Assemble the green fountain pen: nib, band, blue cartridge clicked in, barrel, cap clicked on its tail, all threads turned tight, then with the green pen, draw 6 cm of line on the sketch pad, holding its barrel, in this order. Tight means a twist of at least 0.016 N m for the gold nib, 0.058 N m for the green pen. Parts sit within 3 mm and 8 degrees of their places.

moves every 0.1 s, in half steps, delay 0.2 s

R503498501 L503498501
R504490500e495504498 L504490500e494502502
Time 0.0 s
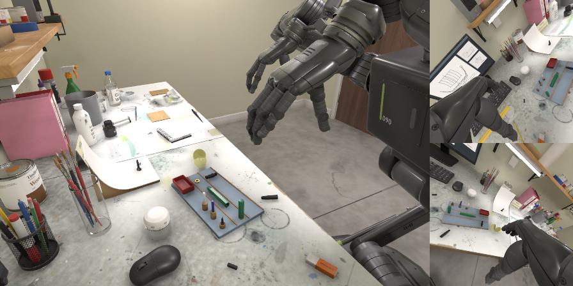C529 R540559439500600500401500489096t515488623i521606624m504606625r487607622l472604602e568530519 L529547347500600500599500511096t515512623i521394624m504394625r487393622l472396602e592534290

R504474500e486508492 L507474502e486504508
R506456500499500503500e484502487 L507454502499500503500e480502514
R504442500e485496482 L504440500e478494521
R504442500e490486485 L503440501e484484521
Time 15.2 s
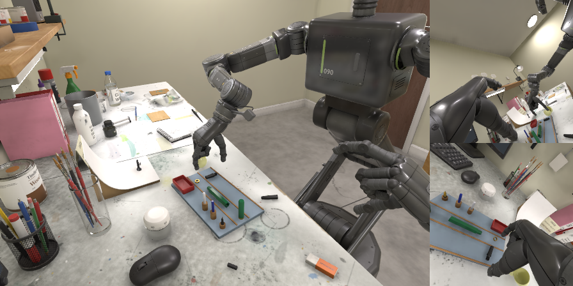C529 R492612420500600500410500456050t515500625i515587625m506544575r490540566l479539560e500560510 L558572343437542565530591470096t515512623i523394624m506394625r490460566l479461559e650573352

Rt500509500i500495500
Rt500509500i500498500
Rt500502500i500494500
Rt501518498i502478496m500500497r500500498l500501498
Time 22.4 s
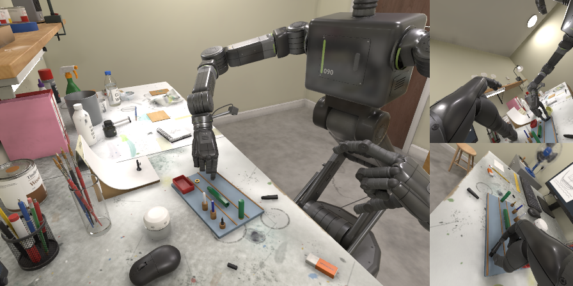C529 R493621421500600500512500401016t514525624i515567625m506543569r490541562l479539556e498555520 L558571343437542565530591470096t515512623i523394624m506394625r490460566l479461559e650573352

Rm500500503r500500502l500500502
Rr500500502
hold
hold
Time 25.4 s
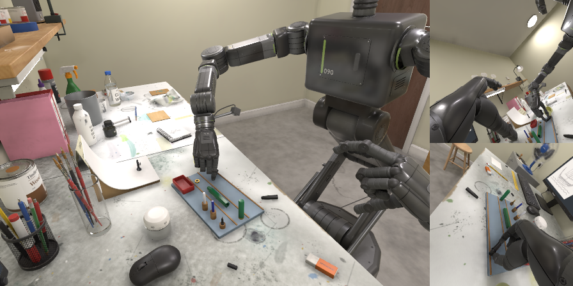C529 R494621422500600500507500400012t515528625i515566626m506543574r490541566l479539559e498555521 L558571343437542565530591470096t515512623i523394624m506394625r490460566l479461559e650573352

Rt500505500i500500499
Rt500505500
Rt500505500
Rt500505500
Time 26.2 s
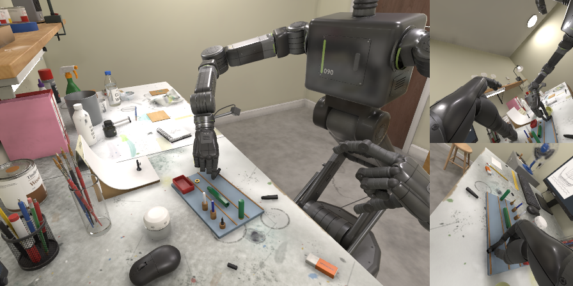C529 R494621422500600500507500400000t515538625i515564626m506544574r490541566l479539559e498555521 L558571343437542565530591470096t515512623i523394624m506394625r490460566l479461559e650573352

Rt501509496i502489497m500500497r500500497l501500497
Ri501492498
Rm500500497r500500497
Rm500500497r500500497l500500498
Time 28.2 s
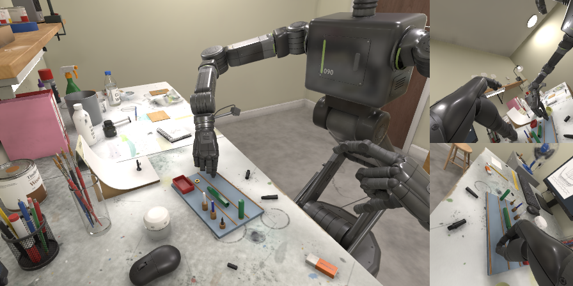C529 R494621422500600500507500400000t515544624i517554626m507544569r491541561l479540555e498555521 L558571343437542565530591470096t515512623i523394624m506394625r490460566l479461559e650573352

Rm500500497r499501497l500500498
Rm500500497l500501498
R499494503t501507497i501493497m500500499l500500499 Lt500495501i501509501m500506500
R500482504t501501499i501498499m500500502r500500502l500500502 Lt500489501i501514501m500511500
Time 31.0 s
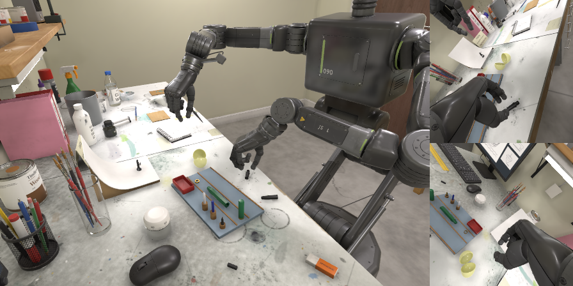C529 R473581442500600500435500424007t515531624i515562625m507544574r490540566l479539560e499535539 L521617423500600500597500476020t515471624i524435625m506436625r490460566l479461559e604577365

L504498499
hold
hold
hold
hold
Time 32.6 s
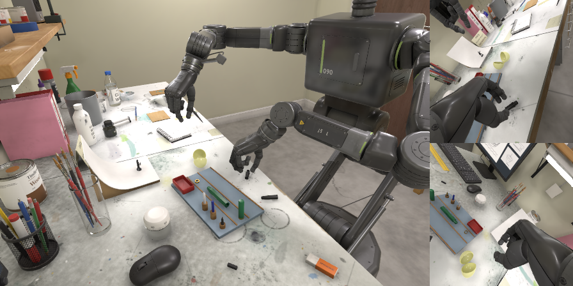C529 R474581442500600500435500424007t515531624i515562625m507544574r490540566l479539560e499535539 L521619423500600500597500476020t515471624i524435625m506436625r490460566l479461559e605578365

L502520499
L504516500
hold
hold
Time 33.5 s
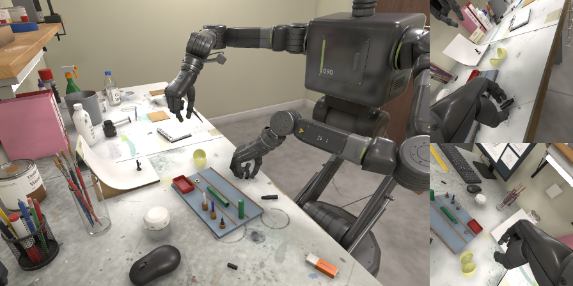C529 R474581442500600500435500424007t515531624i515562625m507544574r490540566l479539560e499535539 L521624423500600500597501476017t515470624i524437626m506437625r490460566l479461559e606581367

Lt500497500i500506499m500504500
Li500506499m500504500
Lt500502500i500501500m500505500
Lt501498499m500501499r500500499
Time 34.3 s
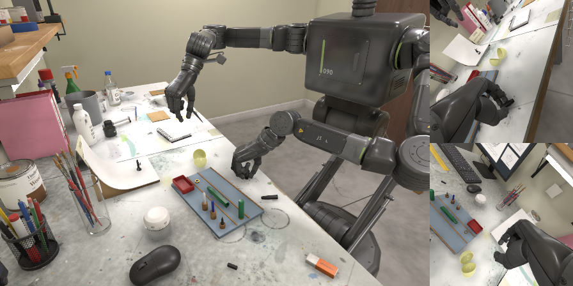C529 R474581442500600500435500424007t515531624i515562625m507544574r490540566l479539560e499535539 L521624423500600500597500475008t515466624i524443625m506443625r490460564l478461558e606581367

hold
hold
Lr500499499l500499499
Lt500495499m500502499
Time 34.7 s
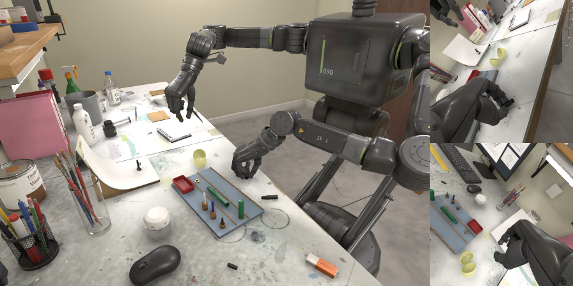C529 R474581442500600500435500424007t515531624i515562625m507544574r490540566l479539560e499535539 L521624423500600500597500476008t515466624i524443625m506443625r490459561l479460556e606581367

Lt500491498i499504499m500504498r500499498l500499498
Lr499500497l500500498
Lt501491497i499505498m500504498l500500498
Lr500499497l500499498
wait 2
L504496499t501491498r500499498l500500499
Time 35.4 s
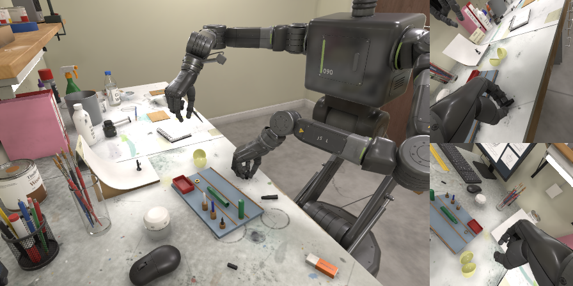C529 R474581442500600500435500424007t515531624i515562625m507544574r490540566l479539560e499535539 L521624423500600500597500476006t515465624i524444625m506443625r490458558l478459553e606581367

L504490499
L502482499
L502474499
L502466499
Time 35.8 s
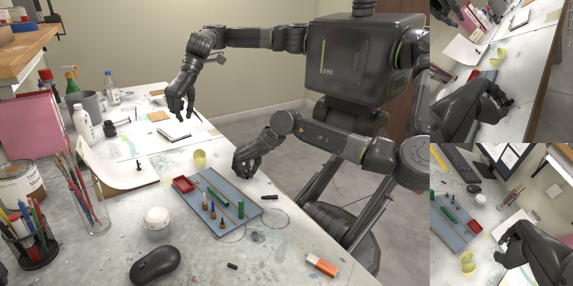C529 R474581442500600500435500424007t515531624i515562625m507544574r490540566l479539560e499535539 L521623423500600500597500476006t515465624i524444625m506443625r490457556l478459551e606581366

L502458499
L502456499
L502462499
L503476501
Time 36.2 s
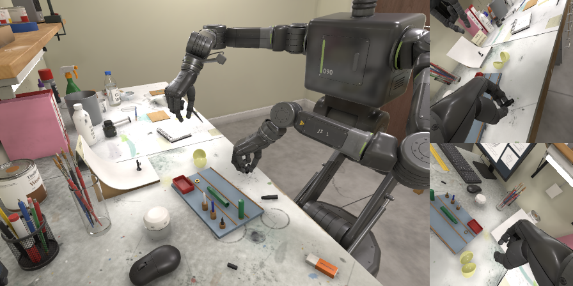C529 R474581442500600500435500424007t515531624i515562625m507544574r490540566l479539560e499535539 L521617422500600500597500476006t515465624i524444625m506443625r490457556l478459551e605578366

hold
hold
hold
hold
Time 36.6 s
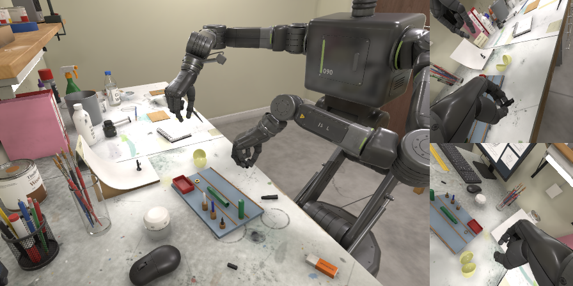C529 R474581442500600500435500424007t515531624i515562625m507544574r490540566l479539560e499535539 L521613423500600500597500476006t515465624i524444625m506443625r490457556l478459551e604576365

hold
hold
Lt501487495i499507498m500506498
Lt501486495
Lt502485495
Li498508497m499507497
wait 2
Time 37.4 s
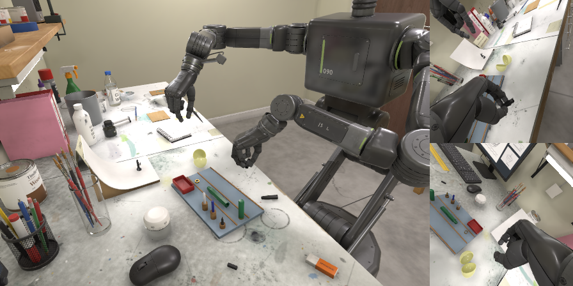C529 R474581442500600500435500424007t515531624i515562625m507544574r490540566l479539560e499535539 L521613423500600500597500476005t514464624i524444625m507443625r490457556l478459551e604576365

L491500486500476500500t502489496i499507497m499506497
L479500474503454501500t502490497i499506498m500505498
L472502466503440501500t502491497i499505498
L474502465503438501500t502492498m500504499e482512522
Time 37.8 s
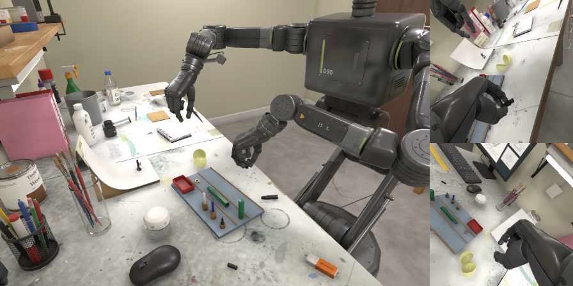C529 R474581442500600500435500424007t515531624i515562625m507544574r490540566l479539560e499535539 L521613422500600500598500479005t514464624i524444625m506444625r490457556l478459551e603577365

L475502467503438501500
L472500466503436501500t501493498i499505499
L473502468503438501500i499504499m499503498
L475504469503440501500r499500500
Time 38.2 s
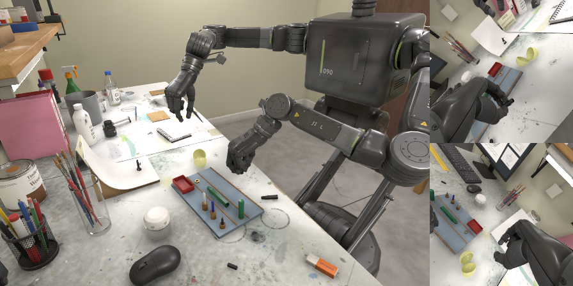C529 R474581442500600500435500424007t515531624i515562625m507544574r490540566l479539560e499535539 L515614415499600502598500519006t515465624i524444625m506444626r490457556l478459551e600579369

L483510477503458501500t501493498r499500501
L490512485500476500500m500502499
L497514493500492500500r500500501
L501514497
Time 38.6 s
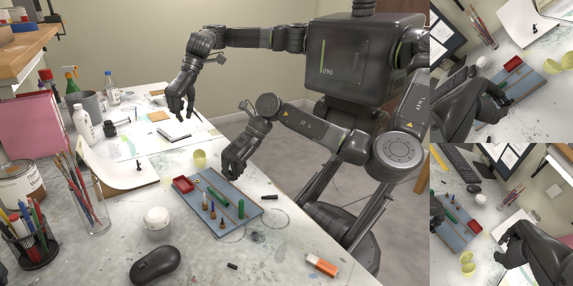C529 R474581442500600500435500424007t515531624i515562625m507544574r490540566l479539560e499535539 L510615410498600504584500554006t515465624i524443626m506444625r490457556l478459551e596582375

hold
hold
hold
hold
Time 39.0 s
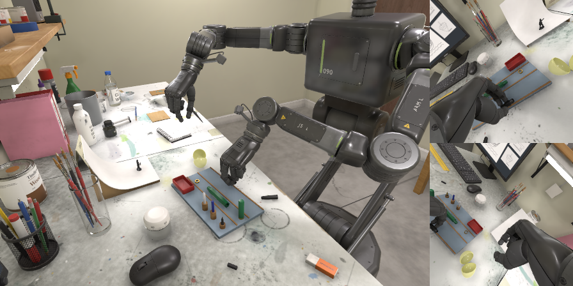C529 R474581442500600500435500424007t515531624i515562625m507544574r490540566l479539560e499535539 L509618409498600504582500557006t515465624i524444626m506444625r490457557l478459551e596583376

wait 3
L503504501t501495499i500503499r500501501l501500501
L503510501m500501500
L503512501t500496499r500501502l501501502
L503506501t500496499i499502499
L503502501t500497499r500501502l500501502e497496499
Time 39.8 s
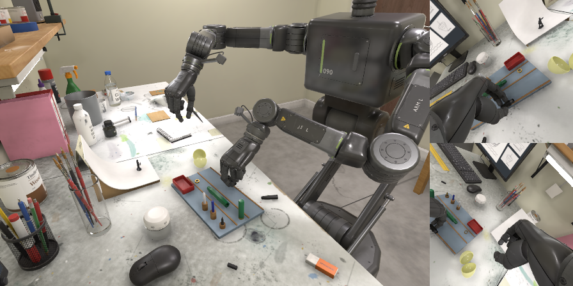C529 R474581442500600500435500424007t515531624i515562625m507544574r490540566l479539560e499535539 L509620409498600504582500557007t515465624i524444626m506443625r490458558l478459552e596584377

L502504499t501497499
L502504499r500500502l500500502
L502506499
hold
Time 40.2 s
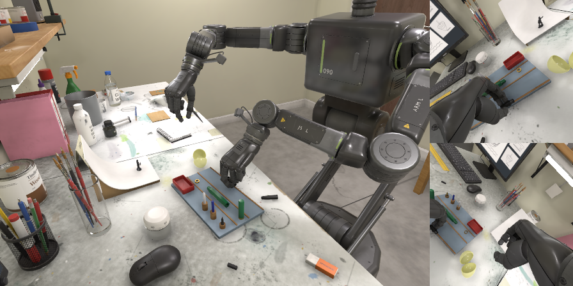C529 R474581442500600500435500424007t515531624i515562625m507544574r490540566l479539560e499535539 L509621409497600504582500557007t515465624i524443625m506443626r490459560l478460554e596583377

hold
hold
Lr500501501
Lt500497499
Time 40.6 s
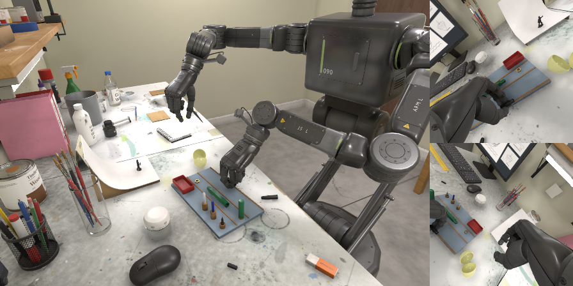C529 R474581442500600500435500424007t515531624i515562625m507544574r490540566l479539560e499535539 L509621409497600504582500557008t515466624i524443625m506443626r490458561l478460556e596584377

hold
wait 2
L504504499i500501500l501501501
hold
L504506499r500500501
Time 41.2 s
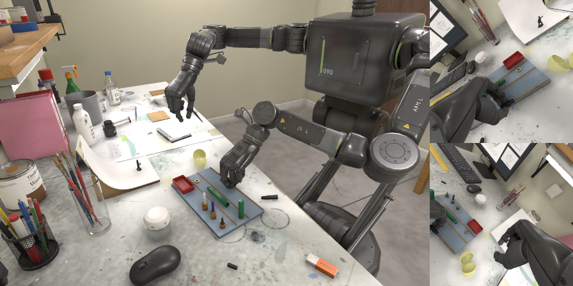C529 R474581442500600500435500424007t515531624i515562625m507544574r490540566l479539560e499535539 L509621409497600504582500557008t515466624i524444625m506443626r490459562l478460556e596584377

hold
Lm500501500
hold
hold
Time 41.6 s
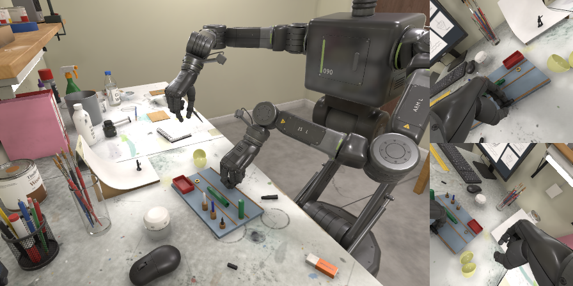C529 R474581442500600500435500424007t515531624i515562625m507544574r490540566l479539560e499535539 L509621409497600504582500557008t515467624i524443626m506444625r490459563l479461557e596584377

hold
Lt500494498i500503499m500501499r500500499
Lt500493498r500499498l500499499
Li499503499m500502499l500499498
Lr500499498
Lr500500498l500500498
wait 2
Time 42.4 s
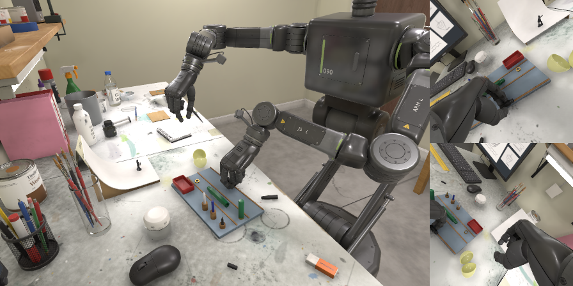C529 R474581442500600500435500424007t515531624i515562625m507544574r490540566l479539560e499535539 L509622409497600504582500557007t515466624i524444625m506443625r490458561l478460555e596584377

Lt501489498i499505499m500504499r500499499l500499499
Lt501488496i499505498r500499498l500499498
hold
Lt501488496i499505498m500504498r500499498
Li499506498r499499498l500499499
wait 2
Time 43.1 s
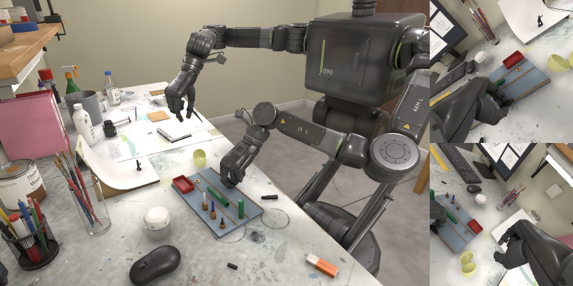C529 R474581442500600500435500424007t515531624i515562625m507544574r490540566l479539560e499535539 L509622409497600504582500557006t515465624i524444625m506444625r490458557l478459552e596584377

Lt501485496i499507498m499506498
Lt501484495i499508497
hold
hold
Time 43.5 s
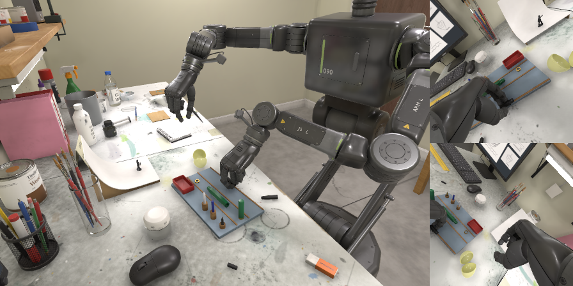C529 R474581442500600500435500424007t515531624i515562625m507544574r490540566l479539560e499535539 L509622409497600504582500557006t515465624i524444625m506444625r489457556l478458551e596584377

L504492499
L504478500
L508450503
L514422508
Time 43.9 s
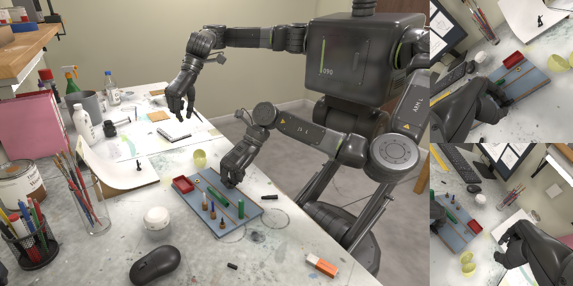C529 R474581442500600500435500424007t515531624i515562625m507544574r490540566l479539560e499535539 L509621409498600504582500557006t514465624i524444625m506443625r489457556l478458551e596584377

L521400509e481464488
L525392510e479458484
L531400497500502506500
L538414481499508515500t503484494m500508496
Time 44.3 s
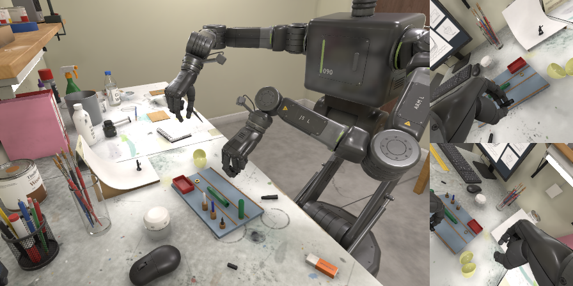C529 R474581442500600500435500424007t515531624i515562625m507544574r490540566l479539560e499535539 L511609410497600504582500557006t514465624i524444625m506443626r489457556l478458551e594580375

L548438458499518532500
R506498493 L554454445501528547500
R515504471501502502500 L562470432500532558500
R524514444501506502500 L565476424499532560500e702506428
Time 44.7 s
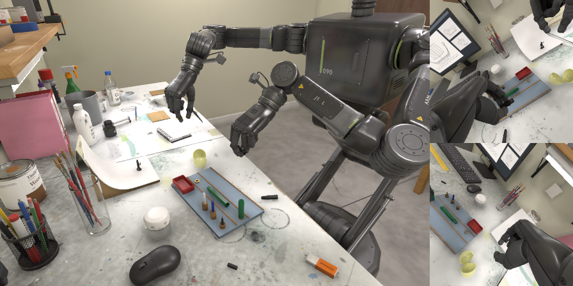C529 R473581442500600500435500424007t515531624i515562625m507544574r490540566l479539560e499535539 L517592408488599504585509552006t515465624i525444625m506443625r489457556l478458551e598576368

R531524418500508500500 L564484420499532560500e712490445
R534528404500510500500 L562484421501532559500e704476468
R538530398500510500500 L560486422500534558500e688476493
R538530398500510500500 L560484422500534558500e661480512
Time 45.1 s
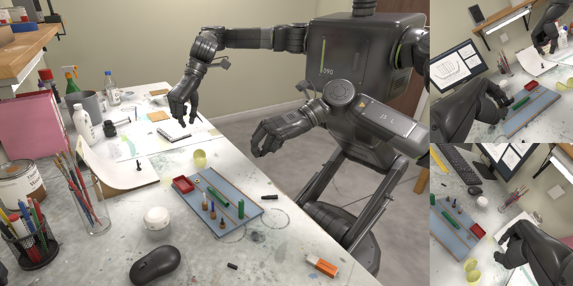C529 R477583433500600500433500426007t515531624i515562625m507544574r490540566l479539560e497535531 L527587394453588509584542534006t515465624i525444625m506443625r489457556l478458551e634577355

R538528398500510500500 L560486420499534560500e629496530
R538532398501512502500 L560488420499534560500
R540530395499512503500e520512388 L560492420501534559500
R541532395498512501500e527514385 L558492416501532559500
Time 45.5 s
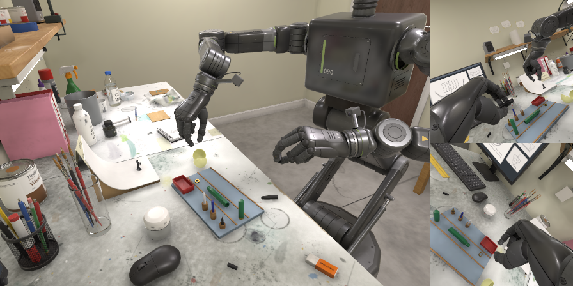C529 R484589414501600501428501430007t515531624i515562625m507544574r490540566l479539560e497538510 L537583380427564522568571517006t515465624i525444625m506443625r489457556l478458551e665573356

R540530395498510501500e536516386 L557490414502532561500
R540530395498510501500e546520384 L556488415500532562500
R540530395498510501500 L554488416500534562500t503485495
R540530397498512501500 L551490419501534559500
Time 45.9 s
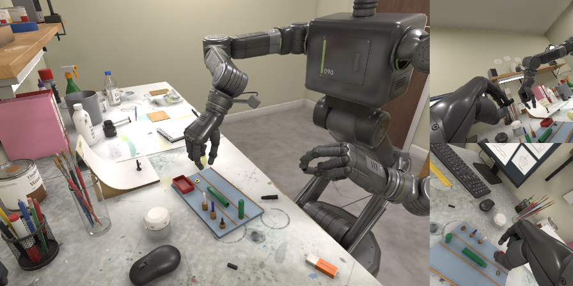C529 R492596393500600500423501436007t515531624i515562625m507544574r490540566l479539560e502541488 L548580366414534539538592504006t515465624i525444625m506443625r489457556l478458551e672579362

R533534413498510501500 L535494444501524542500
R524540433498508501500 L516496475501512521500
R514542463
R508542486
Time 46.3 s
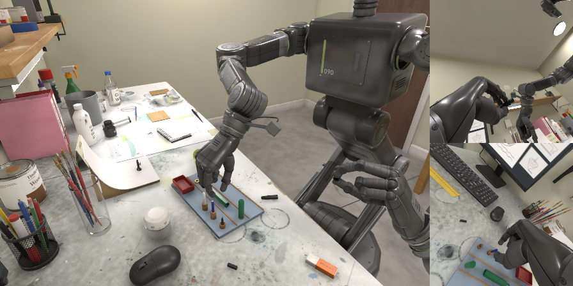C529 R499602373501600500419501442007t515531624i515562625m507544574r490540566l479539560e514545468 L558577351417502556503600499006t515465624i525444625m506444625r489457556l478458551e659586363

R503530501
R500516504
hold
hold
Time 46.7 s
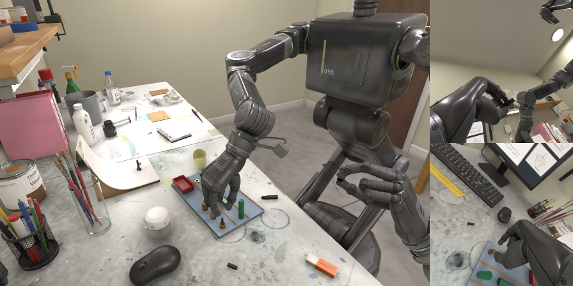C529 R501610368500600500418500443007t515531624i515562625m507544574r490540566l479539560e519550462 L559576351418500558500600500006t515465624i525444625m506444625r489457556l478458551e657587363

hold
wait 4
R498498505 L500496504
L498496507
hold
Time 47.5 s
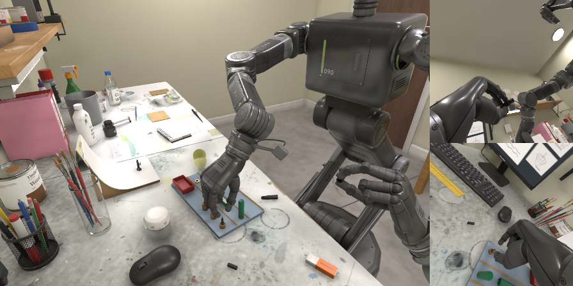C529 R501611368500600500418500443007t515531624i515562625m507544574r490540566l479539560e519550462 L559577351418500558500600500006t515465624i525444625m506444625r489457556l478458551e657587363

hold
hold
R501510504
R501522504e507522497
R501528504e509526496 L501498502
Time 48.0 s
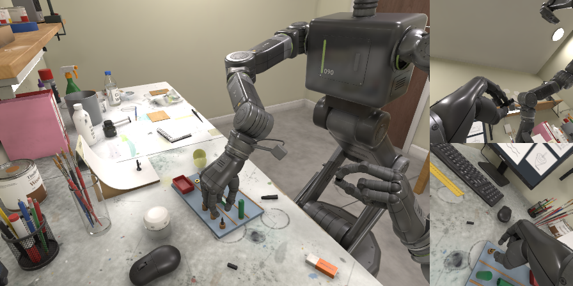C529 R501611369500600500418500443007t515531624i515562625m507544574r490540566l479539560e519551462 L558576351418500558500600500006t515465624i525444625m506444625r489457556l478458551e657587363

R501524504
R501518504
R501514504
hold
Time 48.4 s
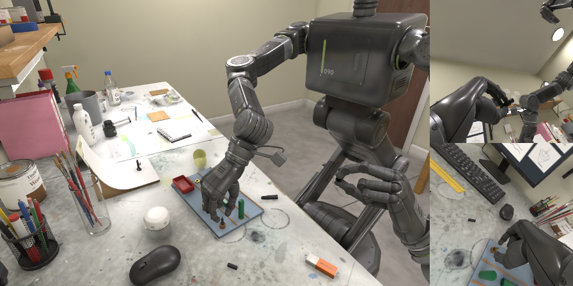C529 R501616369500600500418500443007t515531624i515562625m507544574r490540566l479539560e520554462 L558577351418500558500600500006t515465624i525444625m506444625r489457556l478458551e657587363

hold
R501498502
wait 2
Rt500505500i500495500
hold
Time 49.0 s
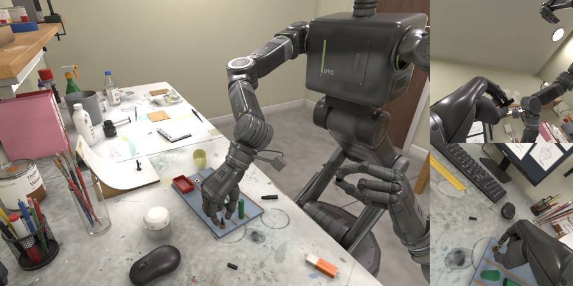C529 R501618369500600500418500443007t515531624i515562625m507544574r490540566l479539560e520555462 L558577351418500558500600500006t515465624i525444625m506444625r489457556l478458551e657587363

Ri500495500
Rt500504500i501495500
Rt500504500i501495500
Rt500504500i501494500
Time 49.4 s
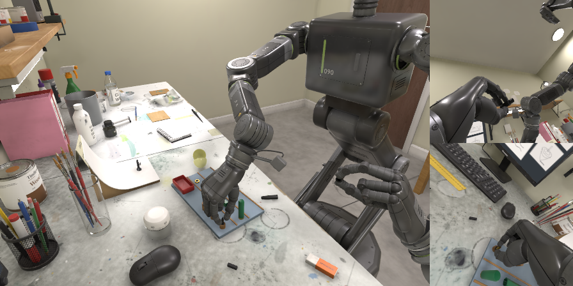C529 R501618369500600500418500443000t515536624i516558626m507544574r490540566l479539560e520555462 L558577351418500558500600500006t515465624i525444625m506444625r489457556l478458551e657587363

Rt500501499i500497499
Rt501505498i501493497m500500498r500500498l500500498
Ri501493497m500500497r500500497
Rt501507498i501497498m500500497l501500497
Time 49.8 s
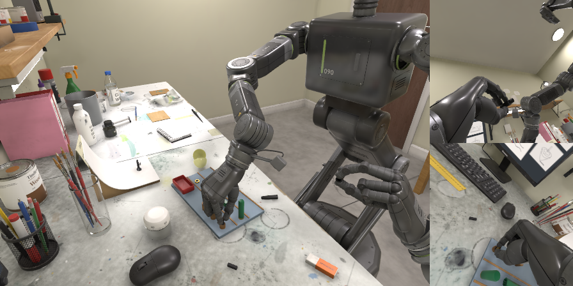C529 R501618369500600500418500443000t515537625i516554626m507544574r490540566l479539560e520555462 L558577351418500558500600500006t515465624i525444625m506444625r489457556l478458551e657587363

Rt501507498i500498498m500500497r500500497
Ri500499498m500500497r500500497l501501498
Rm500500497l500500498
hold
